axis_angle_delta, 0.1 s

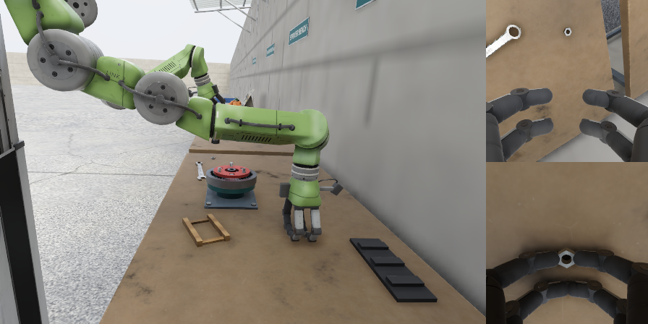R 595 -290 -3, 0 0 -100, -17 -98 0, 12, tips 18 -14 130, 18 14 130, -18 6 130, -18 -5 130. L 546 344 195, 40 13 -91, 59 72 37, 30, tips 18 23 131, 18 -23 131, -18 -22 131, -18 22 131. Base. Camera 257 -848 346, 31 91 -26, 95 -31 5

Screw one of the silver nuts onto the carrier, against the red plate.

right position: 0.0 -0.1 1.6; gripper: 0.0; thumb: 0.0 0.4 -0.2; index: 0.0 -0.7 -0.3; middle: 0.0 -0.6 -0.3; ring: 0.0 0.6 -0.3
left position: 0.0 0.0 0.0; gripper: 3.0; thumb: 0.0 0.0 0.0; index: 0.0 0.0 0.0; middle: 0.0 0.0 0.0; ring: 0.0 0.0 0.0
base: 0.0 0.0 0.0
